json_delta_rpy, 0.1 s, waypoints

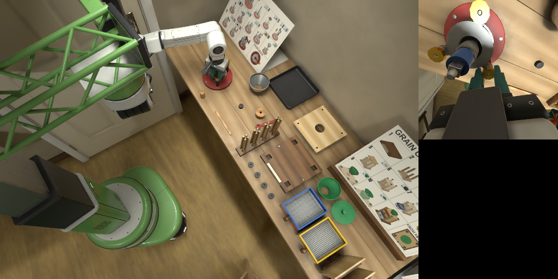R 750 128 101, 0 0 -100, 45 -89 0, 26. Base. Camera 295 -491 1203, 19 32 -93, 80 -60 -4

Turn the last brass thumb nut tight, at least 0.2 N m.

{"arm": {"position": {"x": 0.7, "y": 0.3, "z": 0.4}, "rotation": {"roll": 0.0, "pitch": 0.0, "yaw": -28.0}, "grip": 0.15}, "base": {"forward": 0.0, "left": 0.3, "turn_left": 0.1}}
